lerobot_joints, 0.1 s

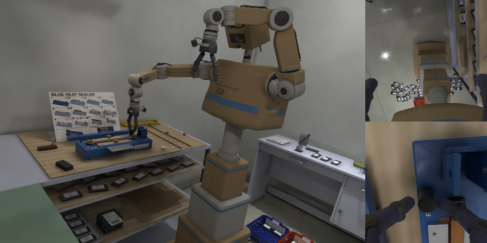R joints 75 58 -94 77 -72 -4 17, 381 -474 108, 0 0 -100, -3 100 0, 30, tips 0 -24 146, 0 23 146. L joints 163 -8 -137 84 -27 76 -73, 341 58 526, 0 0 -100, 0 -100 0, 126, tips 0 75 146, 0 -74 147. Torso joints 654. Base. Camera 1066 882 600, -60 -76 -25, -80 58 15
{"right_j1.pos": 75.2, "right_j2.pos": 58.1, "right_j3.pos": -94.2, "right_j4.pos": 77.0, "right_j5.pos": -71.5, "right_j6.pos": -4.2, "right_j7.pos": 17.0, "right_grip.pos": 23, "right_thumb_x.pos": 0.0, "right_thumb_y.pos": -23.6, "right_thumb_z.pos": 146.4, "right_index_x.pos": 0.0, "right_index_y.pos": 22.5, "right_index_z.pos": 146.3, "left_j1.pos": 162.6, "left_j2.pos": -8.2, "left_j3.pos": -136.9, "left_j4.pos": 83.9, "left_j5.pos": -27.0, "left_j6.pos": 76.3, "left_j7.pos": -73.0, "left_grip.pos": 100, "left_thumb_x.pos": 0.0, "left_thumb_y.pos": 74.6, "left_thumb_z.pos": 146.0, "left_index_x.pos": 0.0, "left_index_y.pos": -74.0, "left_index_z.pos": 146.5, "t1.pos": 653.9, "forward.pos": 0.0, "left.pos": 0.0, "turn_left.pos": 0.0}

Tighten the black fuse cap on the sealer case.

{"right_j1.pos": 76.1, "right_j2.pos": 58.0, "right_j3.pos": -95.6, "right_j4.pos": 76.9, "right_j5.pos": -71.0, "right_j6.pos": -3.5, "right_j7.pos": 5.2, "right_grip.pos": 24, "right_thumb_x.pos": 0.0, "right_thumb_y.pos": -22.8, "right_thumb_z.pos": 146.4, "right_index_x.pos": 0.0, "right_index_y.pos": 22.8, "right_index_z.pos": 146.2, "left_j1.pos": 162.5, "left_j2.pos": -8.2, "left_j3.pos": -136.9, "left_j4.pos": 83.9, "left_j5.pos": -27.0, "left_j6.pos": 76.3, "left_j7.pos": -73.0, "left_grip.pos": 100, "left_thumb_x.pos": 0.0, "left_thumb_y.pos": 74.6, "left_thumb_z.pos": 146.0, "left_index_x.pos": 0.0, "left_index_y.pos": -74.0, "left_index_z.pos": 146.5, "t1.pos": 653.9, "forward.pos": 0.0, "left.pos": 0.0, "turn_left.pos": 0.0}
